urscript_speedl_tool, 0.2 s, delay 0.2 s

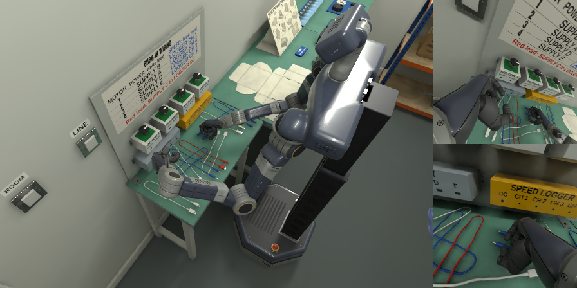R -32 1205 922, -38 88 -30, -72 -8 69, 6, tips 18 32 106, 18 62 108, 6 43 74, -10 40 66, -21 39 60. L -157 925 625, 37 48 79, 93 -26 -27, 10, tips 17 -29 106, 18 -65 108, 6 -43 75, -10 -40 66, -21 -39 60. Base. Camera 1216, 2 81 59, 100 -2 0

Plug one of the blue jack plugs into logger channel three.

speedl(in_tool([-0.022, -0.003, 0.035, 0.00, 0.00, 0.00]), a=5) # right
rq_move(238) # right
set_thumb([0.000, 0.000, 0.000]) # right
set_index([0.000, 0.000, 0.000]) # right
set_middle([0.000, 0.000, 0.000]) # right
set_ring([0.000, 0.000, 0.000]) # right
set_little([0.000, 0.000, 0.000]) # right
speedl(in_tool([0.000, 0.000, 0.000, 0.00, 0.00, 0.00]), a=5) # left
rq_move(228) # left
set_thumb([0.000, 0.000, 0.000]) # left
set_index([0.000, 0.000, 0.000]) # left
set_middle([0.000, 0.000, 0.000]) # left
set_ring([0.000, 0.000, 0.000]) # left
set_little([0.000, 0.000, 0.000]) # left
set_base([0.000, 0.000, 0.00])
